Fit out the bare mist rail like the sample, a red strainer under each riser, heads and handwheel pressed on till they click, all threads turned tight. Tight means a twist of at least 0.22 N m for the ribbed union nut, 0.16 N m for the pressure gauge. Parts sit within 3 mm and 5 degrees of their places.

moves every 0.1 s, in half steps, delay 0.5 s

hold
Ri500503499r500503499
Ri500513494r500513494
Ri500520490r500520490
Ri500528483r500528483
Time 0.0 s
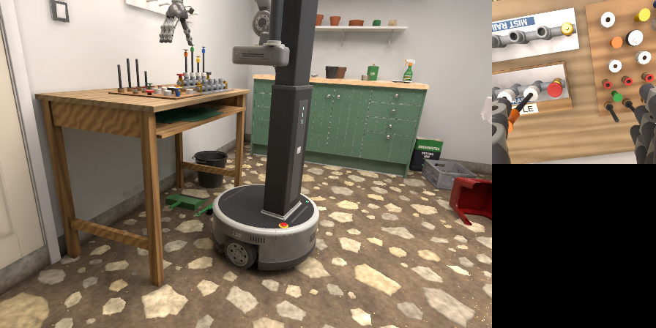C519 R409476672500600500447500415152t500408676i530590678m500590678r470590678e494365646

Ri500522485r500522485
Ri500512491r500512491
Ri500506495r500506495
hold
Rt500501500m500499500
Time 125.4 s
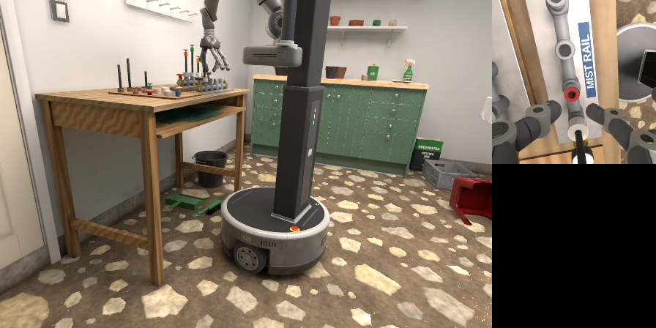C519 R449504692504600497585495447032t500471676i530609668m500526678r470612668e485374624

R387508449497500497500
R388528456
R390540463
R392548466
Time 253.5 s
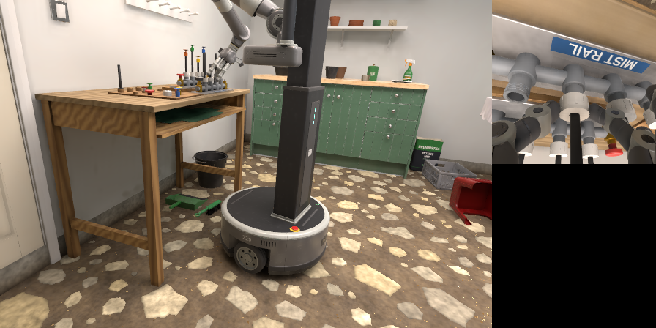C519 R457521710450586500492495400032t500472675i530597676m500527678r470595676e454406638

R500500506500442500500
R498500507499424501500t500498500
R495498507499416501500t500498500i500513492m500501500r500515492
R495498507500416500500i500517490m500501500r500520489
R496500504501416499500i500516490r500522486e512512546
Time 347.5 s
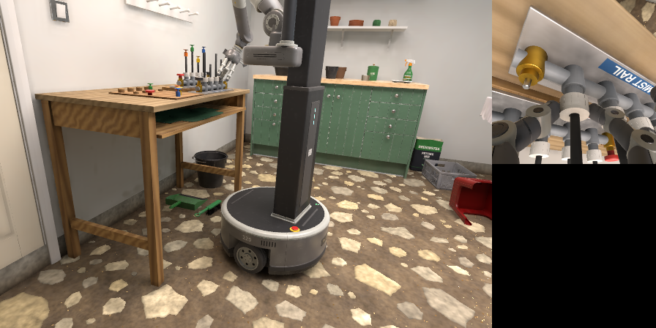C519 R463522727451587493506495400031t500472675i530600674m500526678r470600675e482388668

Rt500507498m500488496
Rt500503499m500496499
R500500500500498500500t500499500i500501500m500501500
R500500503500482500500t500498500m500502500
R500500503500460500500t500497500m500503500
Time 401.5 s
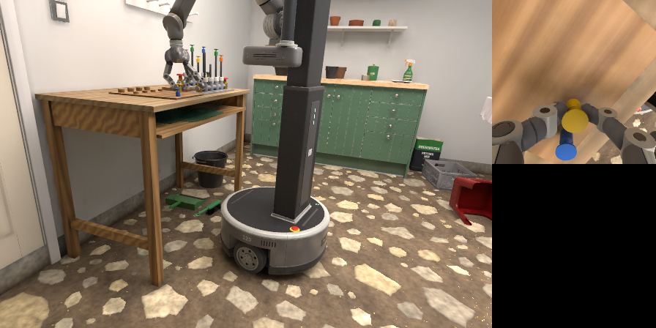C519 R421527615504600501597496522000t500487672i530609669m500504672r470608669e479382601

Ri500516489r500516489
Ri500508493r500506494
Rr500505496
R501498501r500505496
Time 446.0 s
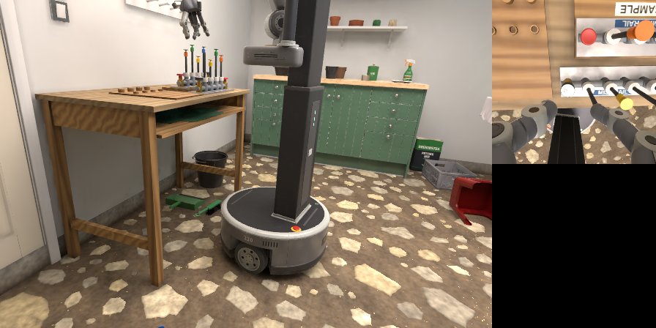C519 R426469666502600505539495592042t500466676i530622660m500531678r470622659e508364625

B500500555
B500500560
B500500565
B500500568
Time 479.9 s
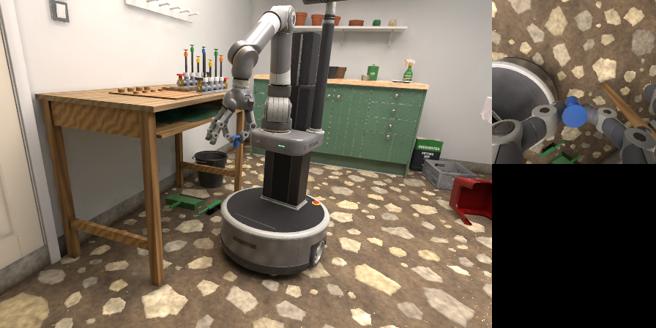C519 R492566510495600499407495464013t500480675i530595676m500516677r470595676e535455592

R500490500e501494501
R500484500e500484500
R501478499e500476500
R500472500e500472500
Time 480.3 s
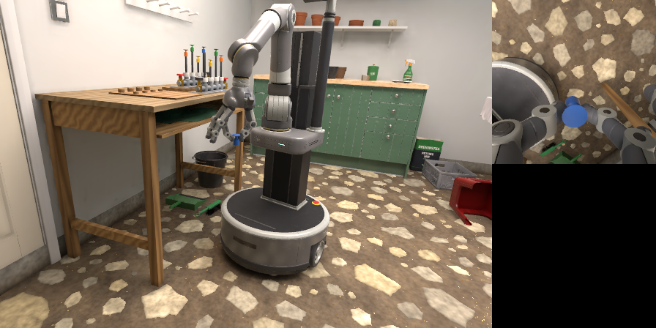C519 R493565510495600499407495464013t500480675i530595676m500516677r470595676e535454591

R500466500e500466500
R500460500e500460500
R500454500e500458503
R500448500e500458506
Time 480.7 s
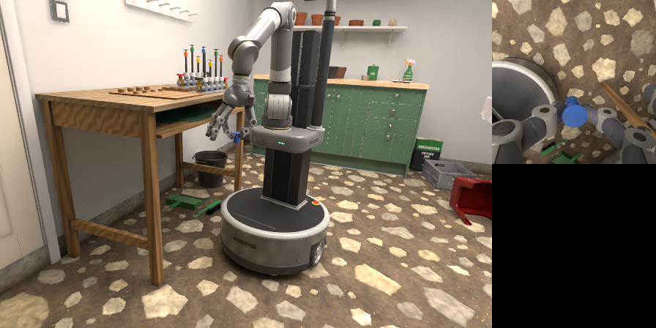C519 R493562510495600498407495464013t500480675i530595676m500516677r470595676e535451592

R499452501e501460504
R500458500e501460501
R501460499e500460500
R499458501e500460500
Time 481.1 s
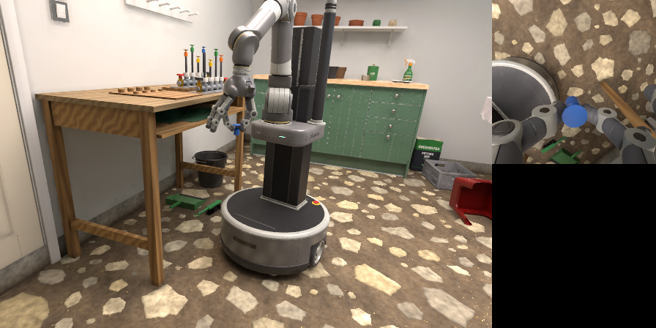C519 R493553510495600498407495464013t500480675i530595676m500516677r470595676e535443592

R499462501e500460500
R500462500e500460500
R500460500e500460500
R501460499e500460500
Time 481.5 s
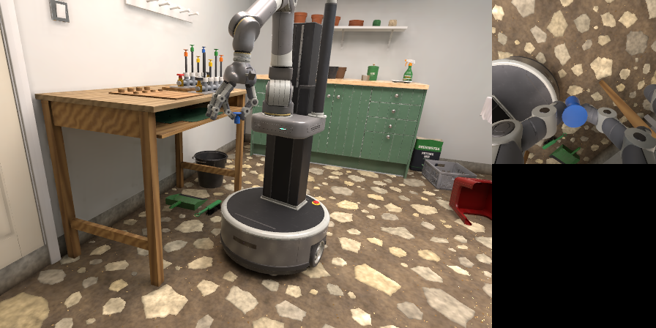C519 R493543510495600498407495464013t500480675i530595676m500516677r470595676e535434592

R500462500e500460500
R500460500e500460500
R500458500e500460500
R500460500e500460500
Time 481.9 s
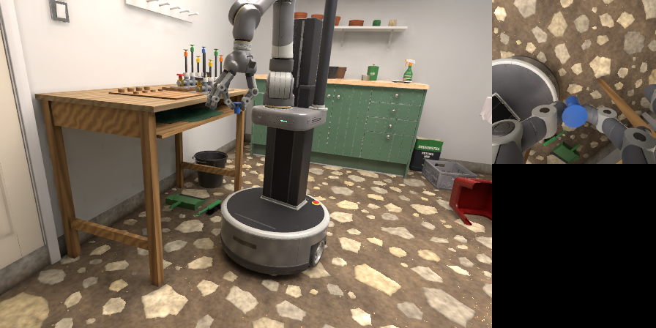C519 R493534510495600498407495464013t500480675i530595676m500516677r470595676e535425592

R500462500e500460500
R500462500e500460500
R500458500e501460501
R499458501e501460501
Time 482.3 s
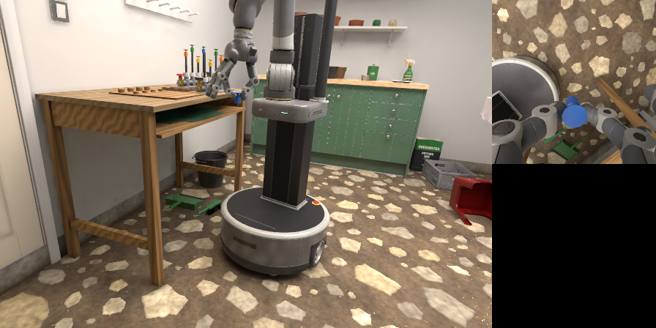C519 R493525510495600498407495464013t500480675i530595676m500516677r470595676e535416592

R500460500e500460500
R500462500e500460500
R500462500e500460500
R500460500e500460500
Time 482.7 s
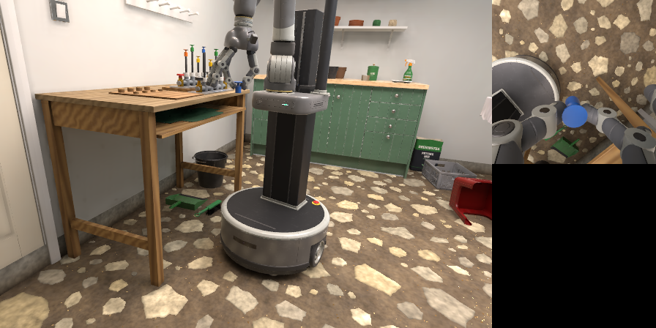C519 R493516510495600499407495464013t500480675i530595676m500516677r470595676e535407592

R500460500e500460500
R500460500e500460500
R500462500e500460500
R500460500e500460500
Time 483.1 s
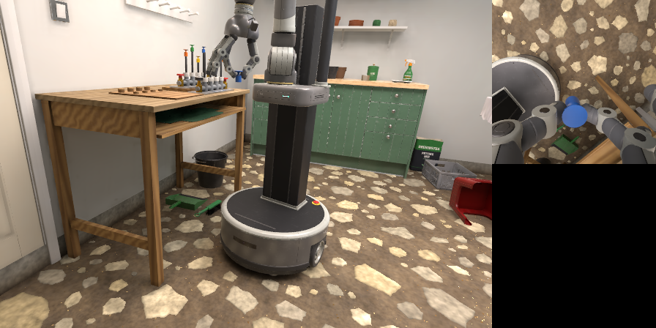C519 R493507510495600498407495464013t500480675i530595676m500516677r470595676e535398592

R500460500e500460500
R500460500e500460500
R500460500e501460501
R500462500e500460500
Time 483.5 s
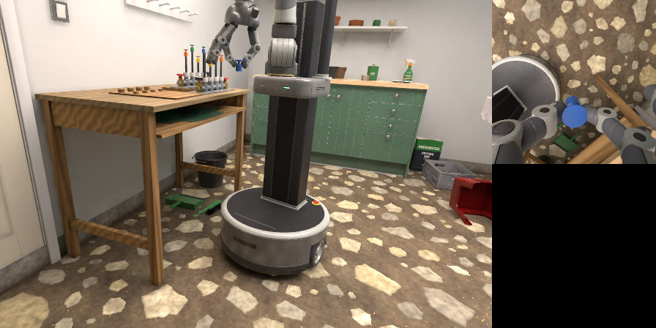C519 R493499510495600498407495464013t500480675i530595676m500516677r470595676e535390592

R500458500e500460500
R499460501e500460500
R500460500e501460501
R500460500e500460500
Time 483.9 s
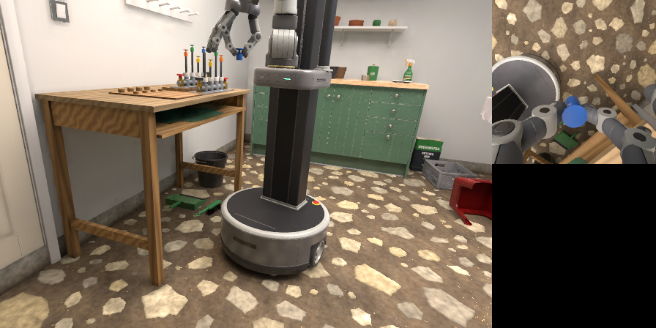C519 R492490510495600498407495464013t500480675i530595676m500516677r470595676e535381592

R500462500e500460500
R499466501e500460497
R500472500e500460494
R500478500e500470497
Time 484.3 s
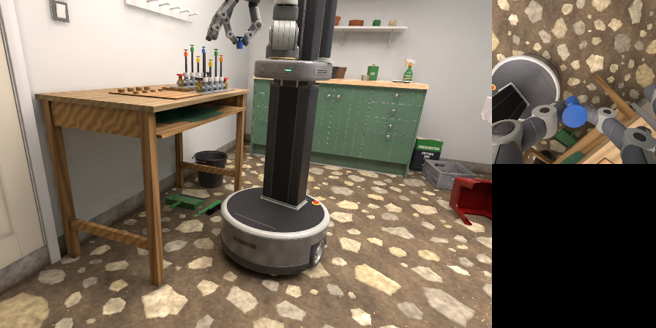C519 R493481510495600498407495464013t500480675i530595676m500516677r470595676e535372592

R500486500e500484500
R500492500e501494501
hold
hold
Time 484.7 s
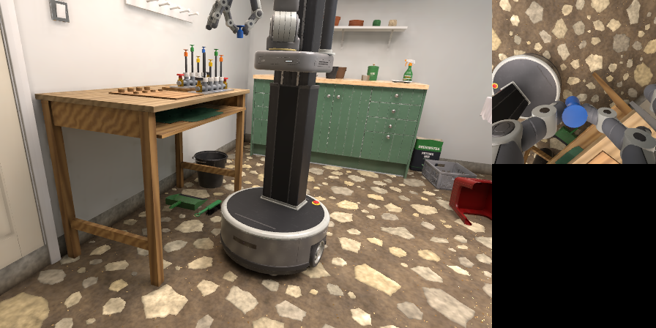C519 R492473510495600498407495464013t500480675i530595676m500516677r470595676e535363592

hold
B500500499
B500500494
B500500486
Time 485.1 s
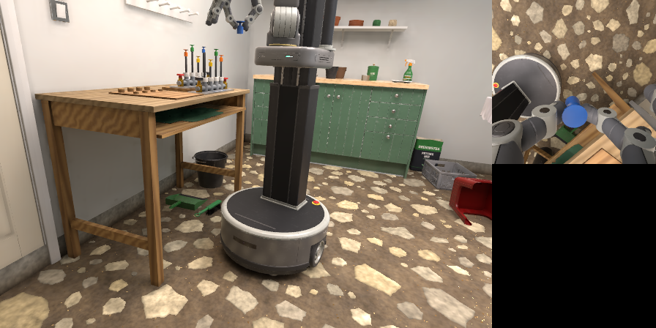C519 R493471510495600498407495464013t500480675i530595676m500516677r470595676e535361591

B500500478
B500500472
B500500466
B500500460
R499500501500502500500 B500500454
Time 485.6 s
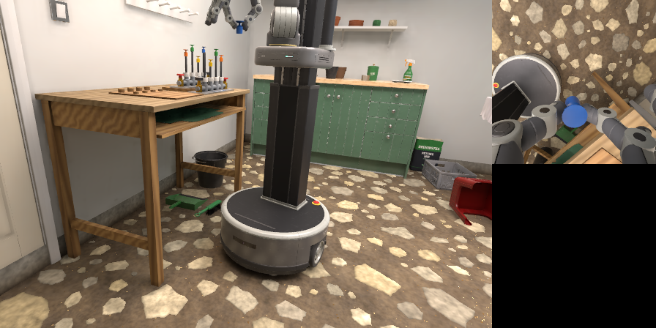C519 R490471511495600499406495466013t500480675i530595676m500516677r470595676e535361592

B500500449
B500500444
B500500439
B500500434
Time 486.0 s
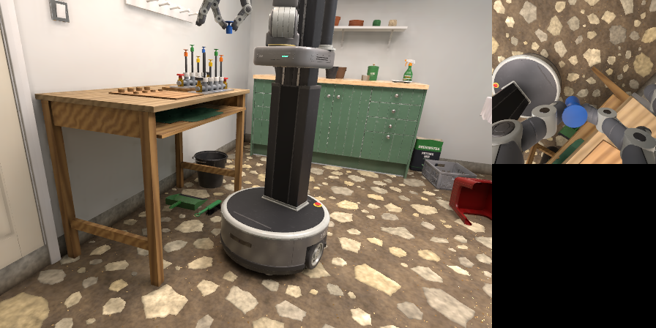C519 R480471518495600499403495476013t500480675i530595676m500516677r470595676e532361593

B500500430
R499500501 B500500427
B500500424
B500500421
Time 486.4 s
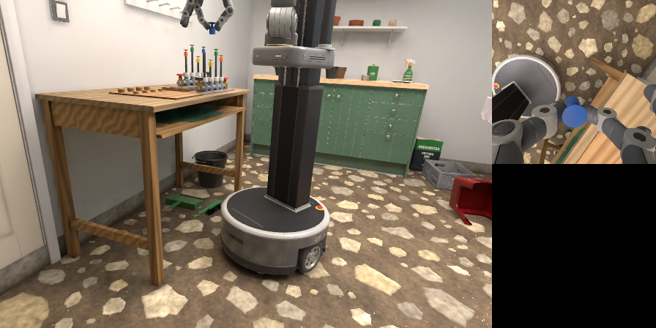C519 R464471531495600500400495494013t500480675i530595676m500516677r470595676e529361596

B500500419
B500500418
B500500418
B500500418
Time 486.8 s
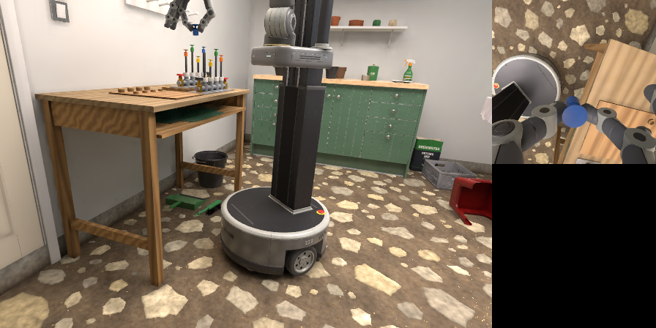C519 R447471552495600501401495516013t500480675i530595676m500516677r470595676e525361601

B500500418
B500500419
B500500420
B500500422
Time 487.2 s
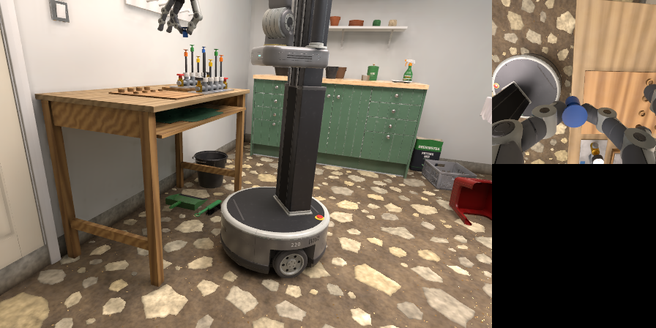C519 R434471580496600502409495540013t500480675i530595676m500516677r470595676e521361608

B500500425
B500500429
B500500432
B500500436
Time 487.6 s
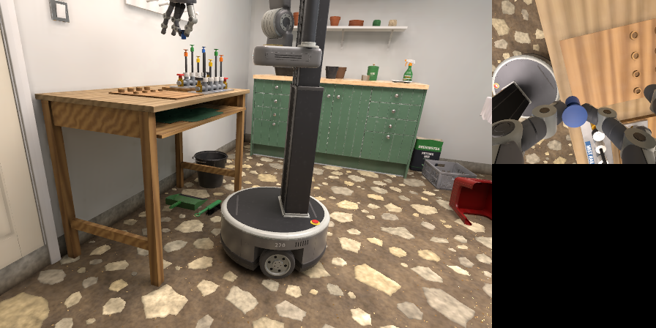C519 R428471610496600503422495562013t500480675i530595676m500516677r470595676e520361615

B500500441
B500500446
B500500451
B500500457
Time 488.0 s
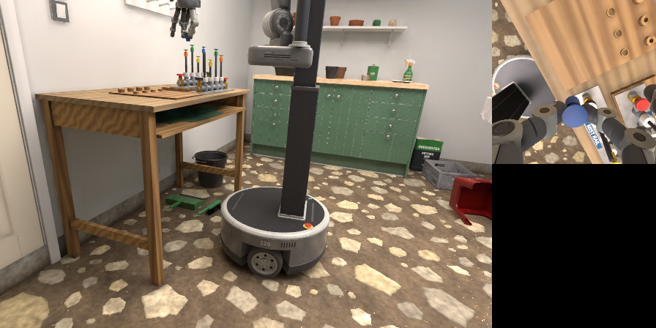C519 R430471637497600504437495578013t500480675i530595676m500516677r470595676e520361621

R500498497 B500500463
B500500470
B500500476
B500500482
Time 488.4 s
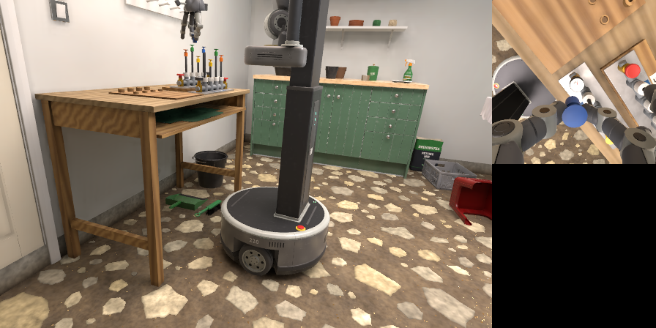C519 R435471657498600504452495587013t500480675i530595676m500516677r470595676e522361626

R499500499 B500500489
hold
hold
hold
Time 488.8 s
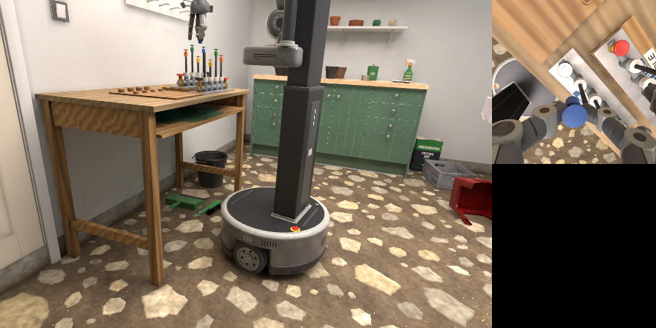C519 R439471668498600505460495592013t500480675i530595676m500516677r470595676e523361629

hold
R508508517503502503500
R516518532503504506500
R517524530503504506500
